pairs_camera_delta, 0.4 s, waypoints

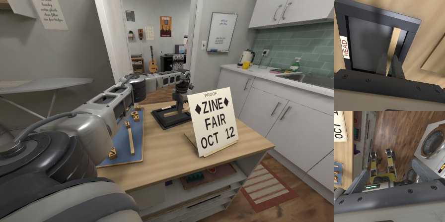R 299 -3 -26, 0 85 52, 71 37 -60, 110. L 73 -3 675, -5 86 51, 46 47 -75, 13. Base. Head 45 32. Camera 414, 0 -85 -52

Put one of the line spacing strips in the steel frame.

R: position x=+0 y=+0 z=+0 | L: position x=-6 y=-1 z=+0 grip=-4
